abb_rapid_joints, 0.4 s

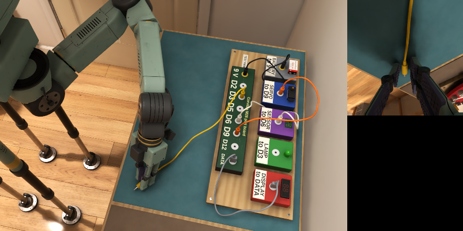R joints -59 104 77 129 58 70 -123, 559 -148 876, -8 -40 -91, 81 -56 18, 21. Torso joints 570. Base. Camera 712 -429 1786, -11 47 -88, 98 21 -1
MoveAbsJ [-59.4,104.3,77.1,129.1,58.2,69.8,-122.8], vmax, fine, tool0;
g_MoveTo 20.8;
Set_torso [569.6];
Set_base [0.0,0.0,0.0];

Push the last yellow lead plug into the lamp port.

MoveAbsJ [-59.2,104.2,77.7,129.1,58.6,69.8,-122.4], vmax, fine, tool0;
g_MoveTo 0.0;
Set_base [-0.1,0.0,0.0];
